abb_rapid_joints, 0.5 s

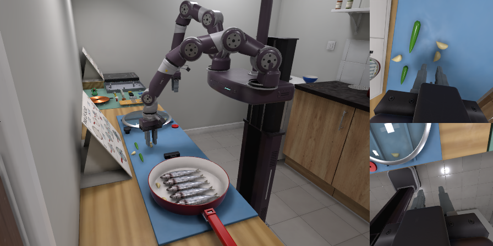R joints 60 20 39 105 0 16 -60, 219 -463 170, 0 1 -100, -1 -100 -1, 35. L joints -24 63 28 55 -1 34 -54, 497 -7 51, 0 1 -100, -98 -19 0, 23. Torso joints 875. Base. Camera 730 982 577, -35 -85 -39, -93 37 2
T_ROB_R: MoveAbsJ [60.0,20.4,39.3,104.9,-0.1,15.6,-59.5], vmax, fine, tool0;
T_ROB_R: g_MoveTo 34.7;
T_ROB_L: MoveAbsJ [-24.2,63.1,28.0,55.3,-0.8,33.8,-54.2], vmax, fine, tool0;
T_ROB_L: g_MoveTo 23.5;
Set_torso [874.6];
Set_base [0.0,0.0,0.0];

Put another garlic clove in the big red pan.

T_ROB_R: MoveAbsJ [60.0,20.4,39.3,104.9,0.1,15.6,-59.7], vmax, fine, tool0;
T_ROB_L: MoveAbsJ [-27.6,66.2,26.5,52.5,-0.5,34.5,-59.4], vmax, fine, tool0;
